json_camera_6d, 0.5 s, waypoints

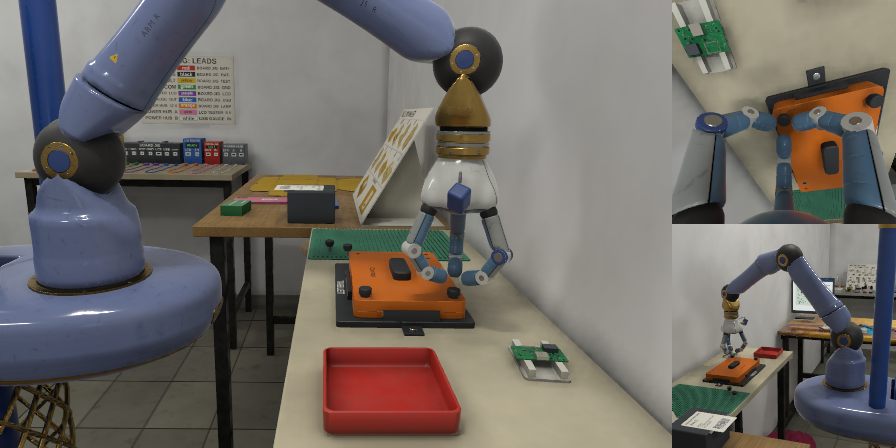R 143 68 593, -1 98 21, -71 -16 68, 20, tips 0 -18 133, 16 9 133, -15 9 133. Base. Camera 1047, 1 -98 -22
{"arm": {"position": [0.143, 0.068, 0.593], "rotation": [-0.700, 0.149, -0.698, -0.714, -0.155, 0.683], "gripper": 0.020, "thumb": [0.000, -0.018, 0.133], "index": [0.016, 0.009, 0.133], "middle": [-0.015, 0.009, 0.133]}, "base": [0.000, 0.000, 0.000]}

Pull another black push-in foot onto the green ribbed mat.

{"arm": {"position": [0.144, 0.090, 0.600], "rotation": [-0.700, 0.149, -0.698, -0.714, -0.154, 0.683], "gripper": 0.020, "thumb": [0.000, -0.018, 0.133], "index": [0.016, 0.009, 0.133], "middle": [-0.015, 0.009, 0.133]}, "base": [0.000, 0.000, 0.000]}
